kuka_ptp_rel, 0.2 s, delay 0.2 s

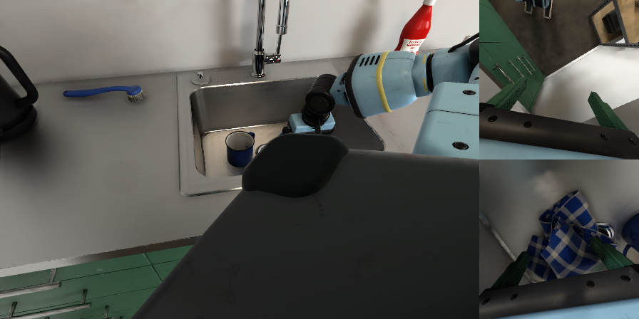R joints 101 100 -109 100 76 -50 51, 314 -646 67, 16 -15 -98, 71 71 1, 110. L joints 3 129 36 106 127 -89 35, 417 345 441, 0 0 -100, 0 100 0, 110. Torso joints 439. Camera 141 -66 610, 39 -56 -73, -82 -57 0

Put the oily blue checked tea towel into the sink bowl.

R: PTP_REL {A1 0.45, A2 1.54, A3 2.26, A4 1.59, A5 0.35, A6 -2.71, A7 -0.67}
